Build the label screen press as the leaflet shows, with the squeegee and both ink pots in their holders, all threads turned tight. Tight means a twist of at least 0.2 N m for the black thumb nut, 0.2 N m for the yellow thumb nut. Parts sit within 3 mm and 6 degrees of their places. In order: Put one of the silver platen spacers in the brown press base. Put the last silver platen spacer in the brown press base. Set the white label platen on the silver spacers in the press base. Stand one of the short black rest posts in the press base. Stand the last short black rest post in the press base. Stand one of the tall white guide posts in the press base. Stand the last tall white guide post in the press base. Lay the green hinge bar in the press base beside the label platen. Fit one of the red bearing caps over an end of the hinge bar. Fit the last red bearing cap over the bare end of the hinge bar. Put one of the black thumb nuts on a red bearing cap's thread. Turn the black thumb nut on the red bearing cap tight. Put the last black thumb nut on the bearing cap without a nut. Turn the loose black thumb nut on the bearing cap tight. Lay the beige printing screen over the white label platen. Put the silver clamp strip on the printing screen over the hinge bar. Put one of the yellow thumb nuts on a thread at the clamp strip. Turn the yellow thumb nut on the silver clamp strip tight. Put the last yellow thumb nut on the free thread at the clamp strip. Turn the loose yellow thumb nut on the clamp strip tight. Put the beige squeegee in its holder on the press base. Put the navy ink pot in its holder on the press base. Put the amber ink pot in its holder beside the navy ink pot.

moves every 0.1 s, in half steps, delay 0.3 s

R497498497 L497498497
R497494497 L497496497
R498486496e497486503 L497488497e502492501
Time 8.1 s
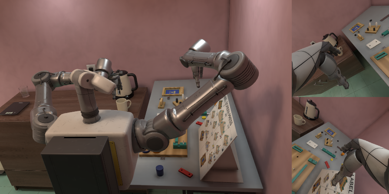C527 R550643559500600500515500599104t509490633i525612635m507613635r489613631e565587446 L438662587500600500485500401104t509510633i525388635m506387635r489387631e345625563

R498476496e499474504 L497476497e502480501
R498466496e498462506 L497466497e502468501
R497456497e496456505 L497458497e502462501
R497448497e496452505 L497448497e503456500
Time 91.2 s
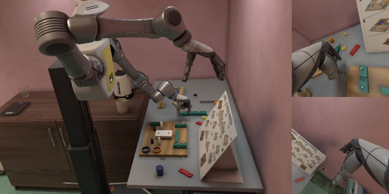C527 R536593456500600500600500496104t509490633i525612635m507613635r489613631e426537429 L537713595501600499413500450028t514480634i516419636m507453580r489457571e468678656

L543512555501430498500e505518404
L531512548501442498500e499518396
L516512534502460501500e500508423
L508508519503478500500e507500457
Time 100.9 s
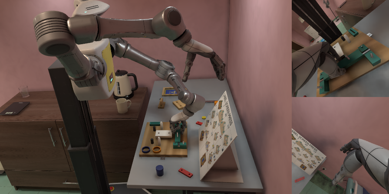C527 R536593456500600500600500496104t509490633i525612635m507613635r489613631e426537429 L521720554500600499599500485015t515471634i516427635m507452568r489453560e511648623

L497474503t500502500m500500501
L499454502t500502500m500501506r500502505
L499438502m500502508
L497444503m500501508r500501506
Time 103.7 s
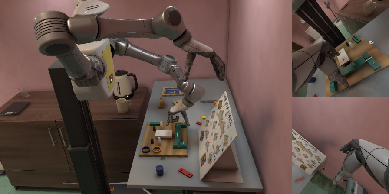C527 R536593456500600500600500496104t509490633i525612635m507613635r489613631e426537429 L520705554500600499599500485070t509510633i517393636m507453580r489456571e516640626

L517504521500440500500t501490500i500509499
L520506523500428500500t501491499i500508498
L521508525498424499500t502490496i500509496
L520508523497424500500t502490492i500510492
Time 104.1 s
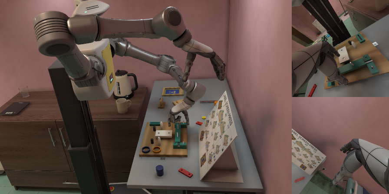C527 R536593456500600500600500496104t509490633i525612635m507613635r489613631e426537429 L523706556501600499600500509057t510500634i516400636m507453580r489456571e514642631

L521508522497422500500t502490490i500510490
L521508522498422499500t502491492i500509493
L521508525500424500500t502491496i500504497
L521508525498424499500i501504499
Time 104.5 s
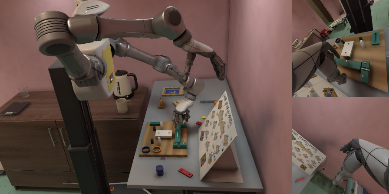C527 R536593456500600500600500496104t509490633i525612635m507613635r489613631e426537429 L528708560501600499579500561037t513486628i516413629m507453580r489456571e508647647

L521510522498422499500t500501500i500501499
L521510522498422499500t499502503i501506498m500500499r500500499
L521508522500424497500t499505501i500501500m499500500r500501500
L520508523500424497500t500500499i500501501
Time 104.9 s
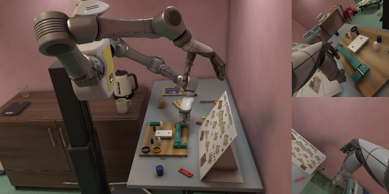C527 R536593456500600500600500496104t509490633i525612635m507613635r489613631e426537429 L533710565501600500532500595024t515477622i517420624m507453580r489456571e498653660

L520508523500422497500t501498498
L521508522500422497500t501496499
L521508522501424498500t500498499i500502499m501500500r500499500
L521510522501422498500t500492498i501509497m501500498r500499498
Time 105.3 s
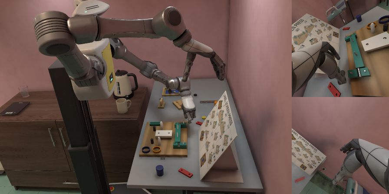C527 R536593456500600500600500496104t509490633i525612635m507613635r489613631e426537429 L538712570500600500474500597026t515480623i517422624m506453580r489457571e485662666

L521510522501422498500t500499500i500500499m501500500r500499500
L521508522501422498500t500500501i500497501
L521508522501422498500m500500501r500500501
L521510522503422497500
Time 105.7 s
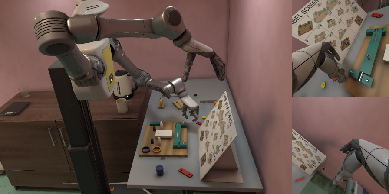C527 R536593456500600500600500496104t509490633i525612635m507613635r489613631e426537429 L543714575499600500425499566018t516474621i518428622m507453579r489456570e471675660

L521508522503422497500
L521508522503422500500e504512431
L519508521503424500500e539490467
L521508522501424498500e554482477
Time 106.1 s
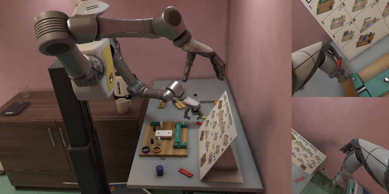C527 R536593456500600500600500496104t509490633i525612635m507613635r489613631e426537429 L548716579499600499401500514022t515476623i517423623m507453580r489456571e461685644

L524508524501422498500e543488453
L521514522503428500500e528494430
L516520515503438500500e520494431
L507520508503462500500
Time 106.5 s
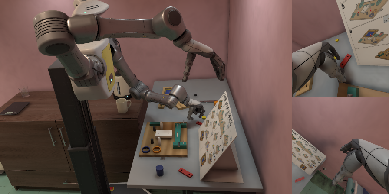C527 R536593456500600500600500496104t509490633i525612635m507613635r489613631e426537429 L553719584500600499410499457022t515476623i517423623m507453580r489456571e466685635

L500516503
L497508503500498500500
hold
hold
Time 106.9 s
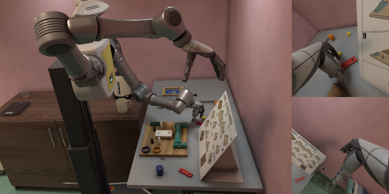C527 R536593456500600500600500496104t509490633i525612635m507613635r489613631e426537429 L556723587500600500432500427022t515476623i517423623m507453580r489456571e469684622

hold
hold
hold
L499500502
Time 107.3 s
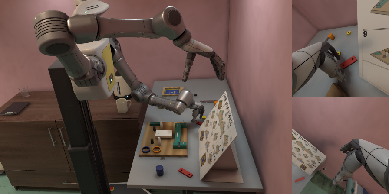C527 R536593456500600500600500496104t509490633i525612635m507613635r489613631e426537429 L556724587500600500432500426022t515476623i517423623m507453580r489456571e469684622

L500500500
hold
hold
hold
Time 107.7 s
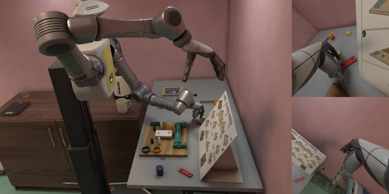C527 R536593456500600500600500496104t509490633i525612635m507613635r489613631e426537429 L556724587500600500432500426022t515476623i517423623m507453580r489456571e469684622

L502506504t500498500i500501500
L506514505t500495499i500505499m500500499r500500499
L509524505t500498500i500501500m499500500r500501500
L509532502
L504528501m500500501
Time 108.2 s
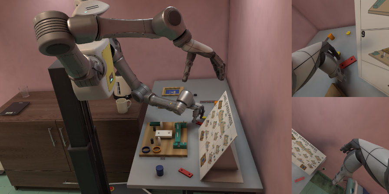C527 R536593456500600500600500496104t509490633i525612635m507613635r489613631e426537429 L557724587500600500432500427021t515476623i517423623m507453580r489456571e470684622

L502518501t500501500
hold
hold
hold
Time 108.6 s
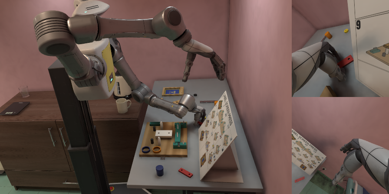C527 R537593456500600500600500496104t509490633i525612635m507613635r489613631e426537429 L559731587500600500432500426019t516474623i517424623m506453580r489457571e470684621

hold
Lt501497500i500502501
Lt501495500i500504501
hold
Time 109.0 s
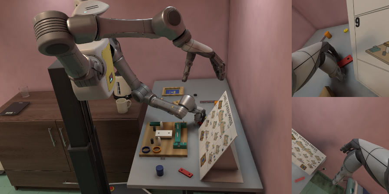C527 R536593456500600500600500496104t509490633i525612635m507613635r489613631e426537429 L559731587500600500432500426019t516474622i517424623m507453580r489457571e470684621

Lt501495500i501505500
Lt501495500i501505500
Lt501495500
Lt500501500i500501501
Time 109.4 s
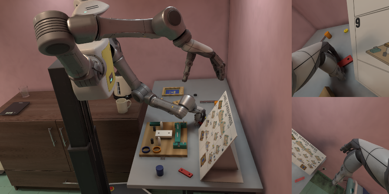C527 R536593456500600500600500496104t509490633i525612635m507613635r489613631e426537429 L559731587501600500432500426014t516470622i517426623m507453580r489457571e470684621

Lt500496499i500504499m500500499r500499499
Lt500491497i501509497m500500497r500500497
Lt501486496i502513495m500500496r500500497
L496496502t501487496r500500497
L496486502t501487496i502513496m500500497r500500497
L497466500t501487496m500500497r500500497
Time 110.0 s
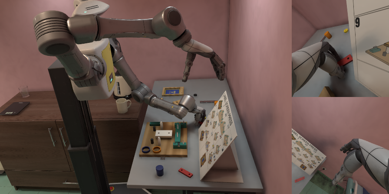C527 R536593456500600500600500496104t509490633i525612635m507613635r489613631e426537429 L559731587501600500432500426008t517466622i518430623m507453579r489456570e470684621

L499442502t501487496i502513495m500500497r500500497
L496426499500504500500t501487496m500500497r500499497e516492505
L492418494500510500500t501487496m500500497r500499497e518490509
L485420480500526500500t501487496m500500497r500499497e513492516
